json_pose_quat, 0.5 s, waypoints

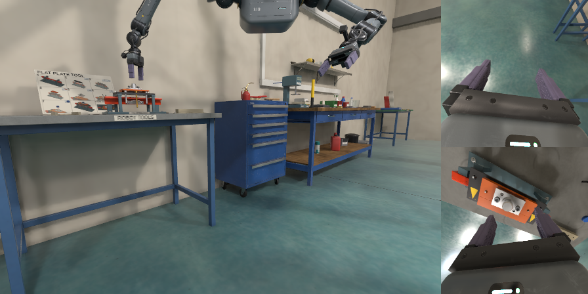R 70 -772 1075, 1 0 -100, -99 16 -1, 79. L 478 187 1028, 53 -58 -62, -80 -59 -12, 94. Base. Camera 1380 -194 869, -99 -6 -16, -6 100 -1
{"right": {"position": [0.070, -0.772, 1.075], "rotation": [0.002, -0.647, 0.763, -0.002], "gripper": 0.079}, "left": {"position": [0.478, 0.187, 1.028], "rotation": [0.147, 0.791, -0.427, 0.413], "gripper": 0.094}, "base": [0.000, 0.000, 0.000]}

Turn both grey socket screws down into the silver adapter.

{"right": {"position": [0.077, -0.780, 1.080], "rotation": [0.001, -0.504, 0.864, -0.002]}}
